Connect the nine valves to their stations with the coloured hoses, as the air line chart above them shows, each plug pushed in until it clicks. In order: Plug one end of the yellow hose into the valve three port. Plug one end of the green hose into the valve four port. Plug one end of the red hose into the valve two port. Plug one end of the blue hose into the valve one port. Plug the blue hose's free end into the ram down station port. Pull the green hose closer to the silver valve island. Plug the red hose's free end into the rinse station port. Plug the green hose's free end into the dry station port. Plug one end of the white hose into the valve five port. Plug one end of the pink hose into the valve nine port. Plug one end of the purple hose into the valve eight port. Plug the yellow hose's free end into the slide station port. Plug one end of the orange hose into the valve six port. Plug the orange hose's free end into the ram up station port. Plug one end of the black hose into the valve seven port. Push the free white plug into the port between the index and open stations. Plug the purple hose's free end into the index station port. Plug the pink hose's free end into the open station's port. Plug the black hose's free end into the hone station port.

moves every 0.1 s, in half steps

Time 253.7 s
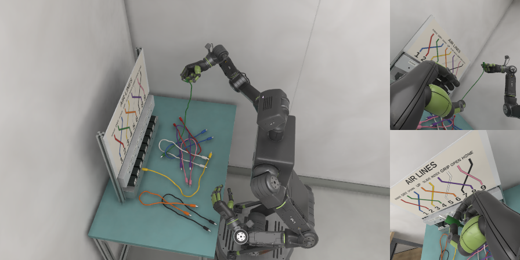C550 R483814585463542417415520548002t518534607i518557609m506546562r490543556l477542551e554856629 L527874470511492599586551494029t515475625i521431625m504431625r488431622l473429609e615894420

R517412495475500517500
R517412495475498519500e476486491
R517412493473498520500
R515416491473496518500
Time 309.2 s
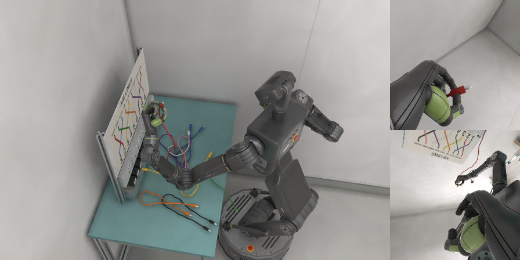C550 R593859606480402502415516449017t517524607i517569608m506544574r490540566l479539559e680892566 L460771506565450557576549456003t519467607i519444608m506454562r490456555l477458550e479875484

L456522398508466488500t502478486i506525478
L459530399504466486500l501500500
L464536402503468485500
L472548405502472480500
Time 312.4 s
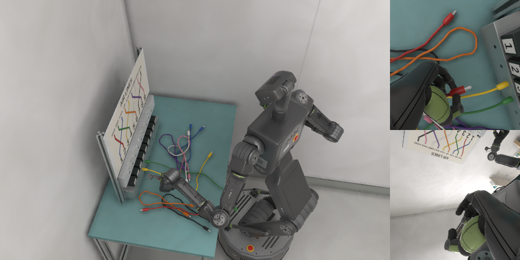C550 R593859606480402502415516449017t517524607i517569608m506544574r490540566l479539559e680892566 L446918513480552583515418555002t518467607i519444608m506454562r490456556l478458551e521895445

L436546533487484506500
L445536528491484508500
L454528526492488506500
L463520521495490504500
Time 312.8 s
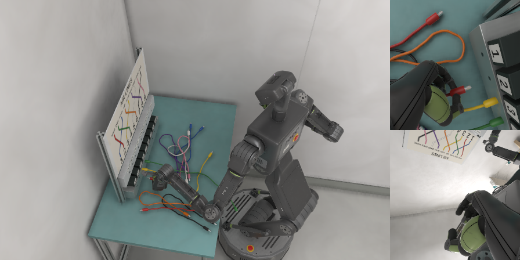C550 R593859606480402502415516449017t517524607i517569608m506544574r490540566l479539559e680892566 L435926519470557577513423562002t518467607i519444608m506454562r490456556l478458551e513897453

L472514516495492504500
L484508509t502480487i506524479
Lt501484491i505522483m500500499r499500499
Lt500489494i504518487m500500498r499499498l500499499
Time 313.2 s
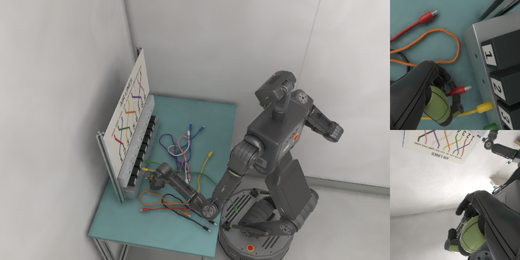C550 R593859606480402502415516449017t517524607i517569608m506544574r490540566l479539559e680892566 L432928520468558575512424564003t518467607i519444608m506454562r490456556l478458551e510897457

Lt499493496i503515490m500500499r500500499
Lt500493496
Lt500492495m500500501l500500501
L500498503
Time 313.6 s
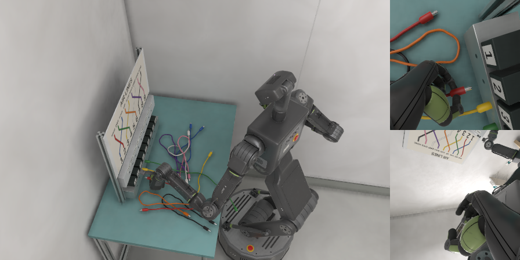C550 R593859606480402502415516449017t517524607i517569608m506544574r490540566l479539559e680892566 L432928520468558575512424564003t518468607i519444608m506454561r490456555l478457550e510897457

hold
L498498501
hold
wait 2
L496498501
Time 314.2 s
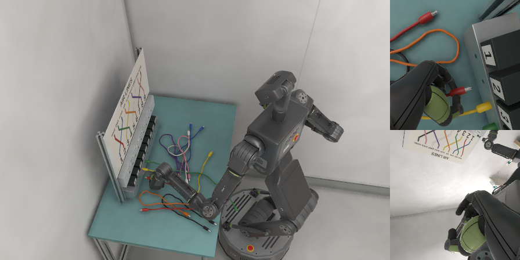C550 R593859606480402502415516449017t517524607i517569608m506544574r490540566l479539559e680892566 L431927520468558575512424564003t518468607i519444608m506454562r490456555l477457550e510897457

L491496502500498497500
L487496503499498493500
L486498502499500493500
L486496502498500494500
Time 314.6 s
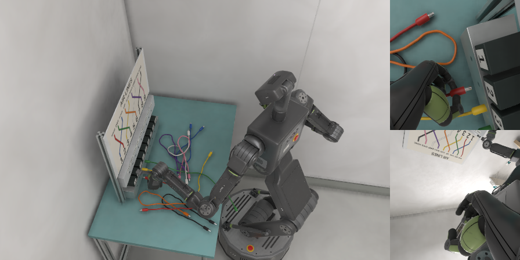C550 R593859606480402502415516449017t517524607i517569608m506544574r490540566l479539559e680892566 L429927520470559575508424564003t518468607i519444608m506454562r490456555l477457550e507896459

L486496502498498494500
L488496502498498494500
L491496502499500496500
L496498501500500497500
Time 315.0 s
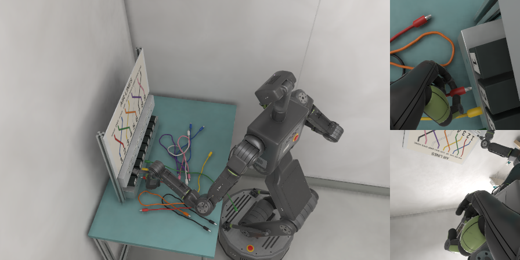C550 R593859606480402502415516449017t517524607i517569608m506544574r490540566l479539559e680892566 L426927520471561574505424565003t517468607i519444608m506454562r490456555l477457550e504895461

hold
hold
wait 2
L498500501
L496502501
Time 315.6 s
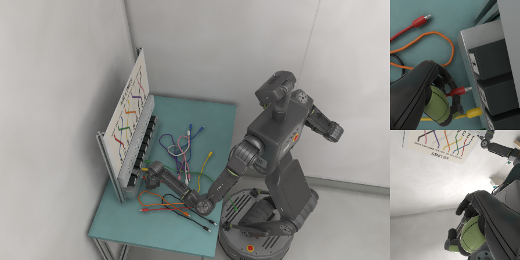C550 R593859606480402502415516449017t517524607i517569608m506544574r490540566l479539559e680892566 L426927520471561574505424565003t517468607i519444608m506454562r490456555l477457550e504895461

L493500504
L493498504
L493498504t502491494m500500501r500500501l501501500
L494498502
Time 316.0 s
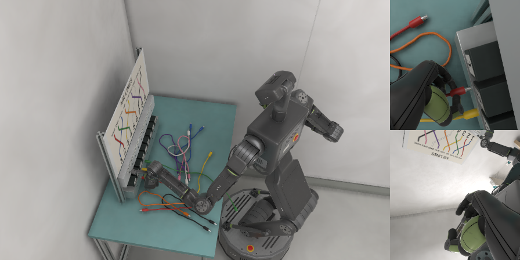C550 R593859606480402502415516449017t517524607i517569608m506544574r490540566l479539559e680892566 L424927521472561574505424565003t518468607i519444608m506454562r490456555l478458551e503895462

L496498501
Lt501491495
Lt501490494
Lt502487492i504518487
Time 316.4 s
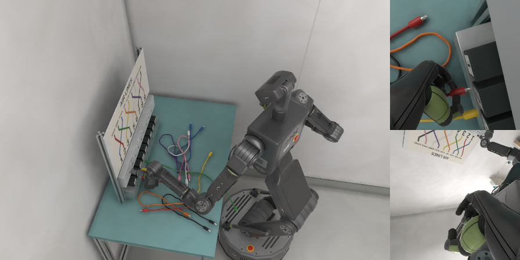C550 R593859606480402502415516449017t517524607i517569608m506544574r490540566l479539559e680892566 L424927521471561574505424565003t517468607i519444608m506454562r490456556l478458551e502895463

Lt502483489i504521484
L494498502500496503500t503480488i505522482
L491498502501494504500t504478486i506524480
L490498503507494502500t504477485i506525479
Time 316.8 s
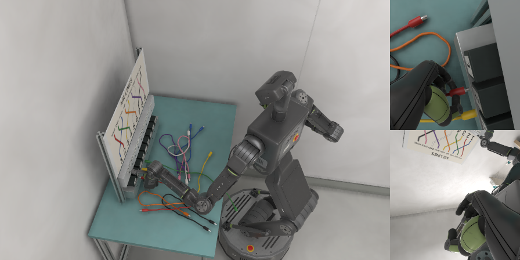C550 R593859606480402502415516449017t517524607i517569608m506544574r490540566l479539559e680892566 L423927521469560573505424565003t517467607i519444608m506454562r490456556l478458551e503895463

L485498504516496500500
L483496504521498500500
L485494504521498500500t504475482i506527479
L485490504506498500500
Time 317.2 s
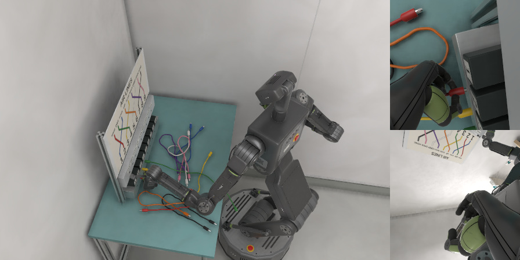C550 R593859606480402502415516449017t517524607i517569608m506544574r490540566l479539559e680892566 L422927521468550580503416554002t516466607i519444608m506454562r490456556l478458551e505897463

L485488504488500502500
L483490504475500505500
L483492504467500504500
L483494504464500504500e465476517
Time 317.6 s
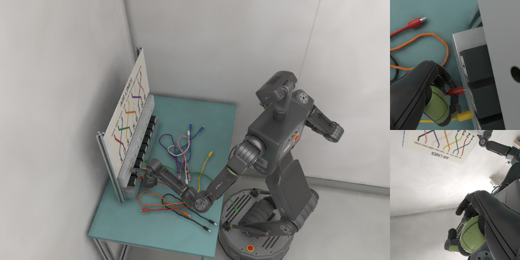C550 R593859606480402502415516449017t517524607i517569608m506544574r490540566l479539559e680892566 L422927521467565569504428570002t515465606i518443609m506454563r490456556l478458551e501895465

L481498506464500504500
L480494504471500503500
L480488504481500503500
L480484504500500503500
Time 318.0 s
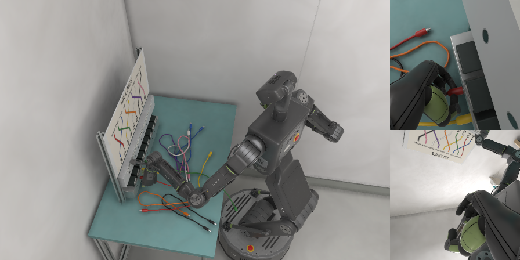C550 R593859606480402502415516449017t517524607i517569608m506544574r490540566l479539559e680892567 L421927521467576556505442581001t514465606i518443609m506454563r490456556l478458551e496892469

L480484504520500502500
L483488501531500500500
L481492503537500500500
L481496503538500502500
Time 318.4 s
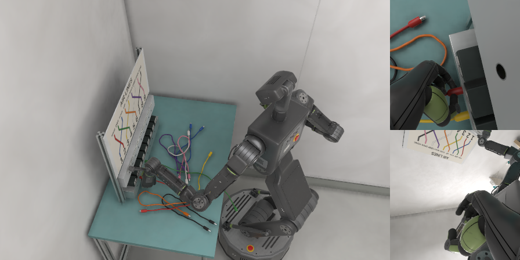C550 R593859606480402502415516449017t517524607i517569608m506544574r490540566l479539559e680892566 L420926522468564569503427569001t513465606i518442609m506454563r490456556l478458551e499893466

L480496504537500500500
L480492504525500502500
L480488504
L478484505497500503500
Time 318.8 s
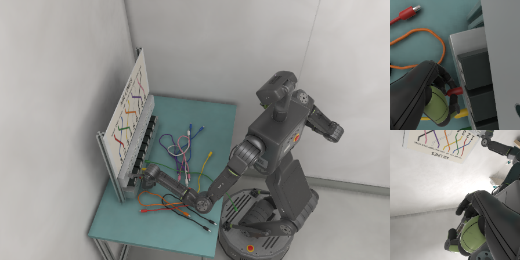C550 R593859606480402502415516449017t517524607i517569608m506544574r490540566l479539559e680892567 L420926522468552579502417556001t513464606i518442609m506454563r490456556l478458551e502896465

L478484505485500504500
L487488503484500506500
L494494500487498509500
L500498500494496508500i507530477
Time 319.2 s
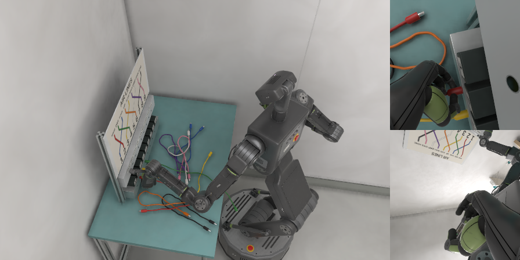C550 R593859606480402502415516449017t517524607i517569608m506544574r490540566l479539559e680892567 L420926522465559572504424564001t514464606i518442609m506454563r490456556l478458551e501895465

L503504497498496507500
L504504499498496504500
L504502499
L504502499500498500500e501496492
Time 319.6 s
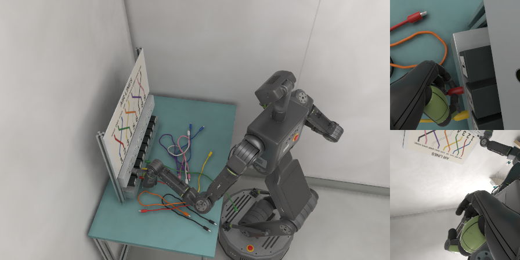C550 R593859606480402502415516449017t517524607i517569608m506544574r490540566l479539559e680892566 L420927522461559571504424565001t515465606i518442609m506454563r490456556l478458551e503896464

L503502497e501496492
L503502497
hold
Lt506476484i506528479
Lt505483489i505522485m500501503r500501502l500501501
Lt503497497i501504495m500501506r500502506l501501503
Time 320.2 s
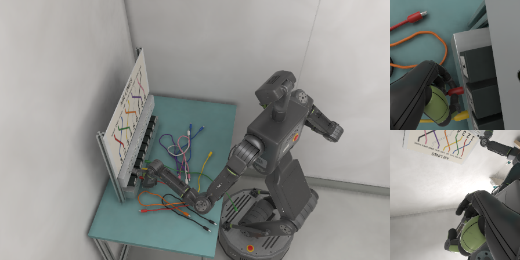C550 R593859606480402502415516449017t517524607i517569608m506544574r490540566l479539559e680892566 L420927522461558571504424565001t515465607i519443609m506455563r490457556l478459551e503895463

Lt502509500i499490498m500502509r500502506l501502507
Lt502509499i499487498m500501509l501501505
Lt502511500i498487499
Lt501505500i499495500r500500502l500500502
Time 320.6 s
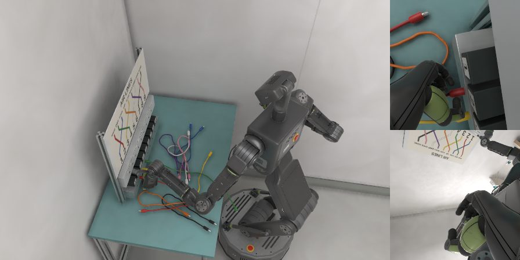C550 R593859606480402502415516449017t517524607i517569608m506544574r490540566l479539559e680892566 L421927521461559571504424565016t517474606i517431607m506457574r490459562l479460557e503895463

Lt500501501
Li500502501r500500502l500500502
Lr500500502
Ll500500501
Lr500501501
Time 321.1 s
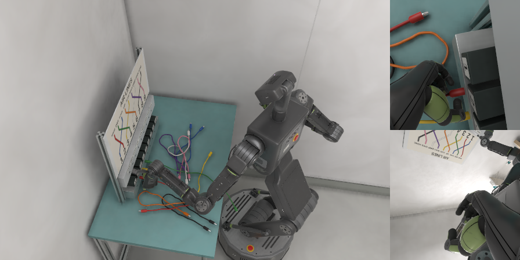C550 R593859606480402502415516449017t517524607i517569608m506544574r490540566l479539559e680892566 L421927521461559571504424565017t517476607i517431608m506456574r490459565l478461559e503895463

L502498499498502501500r500501501
L505490490494506502500
L509478479490510503500
L518468474484514506500
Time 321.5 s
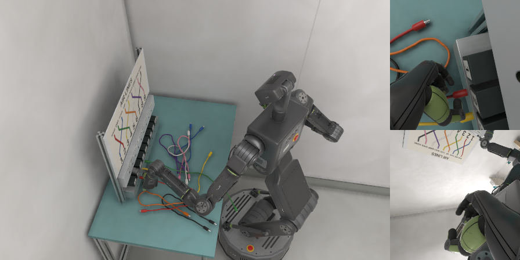C550 R593859606480402502415516449017t517524607i517569608m506544574r490540566l479539559e680892566 L422925519463561570508427567017t517475607i517431608m506456574r490460566l478461559e503894460

L529462473480518507500
L543456477475524508500
L555452482471530509500
L566452497469538510500
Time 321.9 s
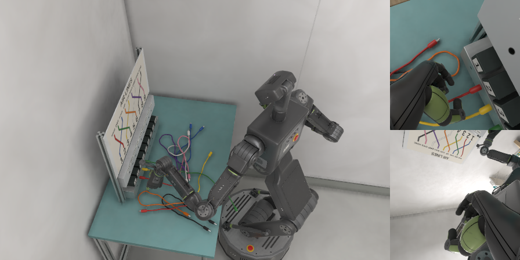C550 R593859606480402502415516449017t517524607i517569608m506544574r490540566l479539559e680892566 L433915513472573563528444578017t517475607i517431608m506456574r490460566l478461559e504888451

L574452513471544509500
L579462541480548507500e495468475
L581474565491550505500e492480491
L577484582501548502500
